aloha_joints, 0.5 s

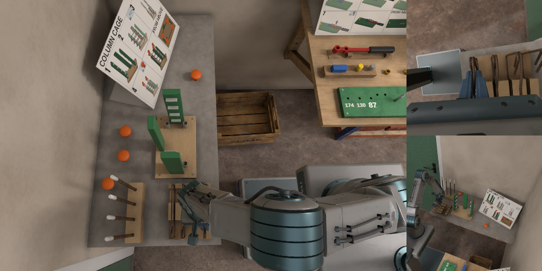R joints -11 49 -19 116 55 42 41, 471 38 97, -14 34 -93, 99 -4 -17, 5. Torso joints 606. Base. Camera 491 33 1028, -2 -31 -95, -100 3 2
[-0.187, 0.854, -0.327, 2.021, 0.960, 0.732, 0.722, 0.05, 0.606, 0.000, 0.000, 0.000]

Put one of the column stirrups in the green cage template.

[-0.070, 0.631, -0.350, 2.190, 0.970, 0.671, 0.511, 0.00, 0.606, 0.000, 0.000, 0.000]
